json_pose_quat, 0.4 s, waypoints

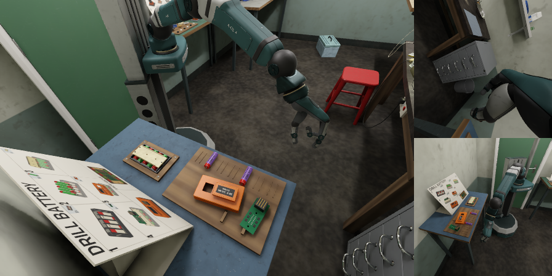R 582 -595 87, -14 -40 -90, 95 -32 0, 23, tips 15 20 124, 15 74 126, 6 44 74. Base. Camera 330 -980 522, -8 69 -72, 100 3 -8
{"arm": {"position": [0.582, -0.595, 0.087], "rotation": [0.127, 0.793, 0.569, -0.177], "gripper": 0.023, "thumb": [0.015, 0.020, 0.124], "index": [0.015, 0.074, 0.126], "middle": [0.006, 0.044, 0.074]}, "base": [0.000, 0.000, 0.000]}

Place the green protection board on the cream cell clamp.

{"arm": {"rotation": [0.126, 0.794, 0.568, -0.176], "index": [0.016, 0.073, 0.126], "middle": [0.005, 0.044, 0.074]}, "base": [0.016, 0.000, -0.068]}
